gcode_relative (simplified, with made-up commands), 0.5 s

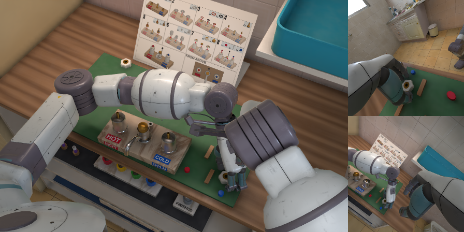R 620 -53 366, 1 0 -100, 88 47 0, 42, tips 21 27 153, 30 89 155, 5 90 155. L 691 27 33, 0 0 -100, 29 96 0, 49, tips 21 -23 153, 34 -92 155, 9 -93 154. Base. Camera 237 -276 1043, 38 46 -80, 76 -65 -1

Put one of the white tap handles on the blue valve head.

T1 G91 G1 X0.0 Y0.0 Z0.0 A0.0 B0.0 C0.0 S42.0
T2 G91 G1 X0.0 Y-0.2 Z-4.0 A0.0 B0.0 C0.0 S40.6
T2 M100 (thumb) -0.2 -3.9 0.0
T2 M100 (index) -0.6 5.1 0.4
T2 M100 (middle) 0.0 4.0 0.0
